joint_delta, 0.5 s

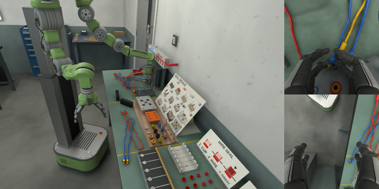R joints 34 -19 67 63 56 -143 -13, 406 -419 187, 0 0 -100, 82 57 0, 126, tips 18 -74 147, 18 74 147, -18 74 147, -18 -74 147. L joints 24 33 13 32 29 -95 -74, 554 411 24, -4 -1 -100, -20 98 0, 9, tips 18 12 146, 18 -13 146, -18 -12 147, -18 13 146. Torso joints 825. Base. Camera 801 -1021 756, -17 83 -52, 97 24 6

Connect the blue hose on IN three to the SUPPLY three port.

L477500496502497502454491t500494498i500508497m500509497r500492496 B500500500
